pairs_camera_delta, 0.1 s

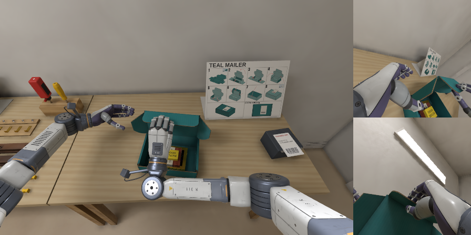R -63 18 635, 8 -58 81, 2 -81 -58, 10, tips 15 33 124, 24 58 125, 4 59 126, -13 58 121, -27 58 109. L -211 4 730, 94 33 6, -21 73 -65, 84, tips 15 3 124, 21 -96 125, 4 -96 125, -13 -97 122, -27 -96 107. Base. Head 0 48. Camera 716, 0 -67 -74

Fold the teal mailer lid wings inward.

R: position x=+1 y=-15 z=-12 rotation rx=-11.0 ry=-0.7 rz=+0.7 grip=+53 thumb thumb_x=+0 thumb_y=-29 thumb_z=+0 index index_x=-2 index_y=+31 index_z=-2 middle middle_x=+0 middle_y=+31 middle_z=-1 ring ring_x=+1 ring_y=+30 ring_z=+0 little little_x=+0 little_y=+26 little_z=+1 | L: position x=+0 y=+0 z=+0 grip=-1 thumb thumb_x=+0 thumb_y=+0 thumb_z=+0 index index_x=+0 index_y=+0 index_z=+0 middle middle_x=+0 middle_y=+0 middle_z=+0 ring ring_x=+0 ring_y=+0 ring_z=+0 little little_x=-1 little_y=-1 little_z=+0 | base forward=+0 left=+0 turn_left=+0.0
